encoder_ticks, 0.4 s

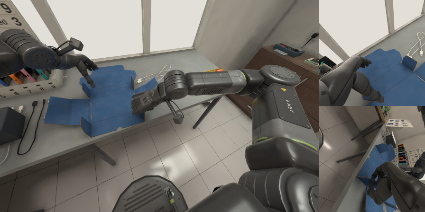R joints 106 56 -96 129 75 -47 -18, 458 -107 40, 41 -6 -91, 4 100 -5, 0, tips 18 36 106, 20 50 107, 6 46 66, -9 41 57, -21 41 52. L joints 117 30 -103 83 81 -45 56, 671 51 113, 2 -31 -95, -98 18 -8, 96, tips 15 13 123, 21 -106 124, 4 -106 125, -12 -107 122, -28 -104 102. Torso joints 140. Base. Head -24 40. Camera 187 -35 445, 53 -31 -79, -40 -91 9
3254,2681,958,3510,2905,1512,1844,0,18,36,106,20,50,107,6,46,66,-9,41,57,-21,41,52,3377,2388,876,2998,2966,1541,2690,96,15,13,123,21,-106,124,4,-106,125,-12,-107,122,-28,-104,102,140,0,0,2048,1774,2504

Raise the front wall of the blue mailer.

3254,2686,957,3503,2920,1516,1821,0,19,46,101,21,41,101,6,45,63,-10,42,56,-21,42,52,3376,2384,874,2992,2965,1545,2698,96,16,12,123,21,-106,124,4,-106,125,-12,-107,122,-28,-104,102,140,0,0,2048,1774,2504
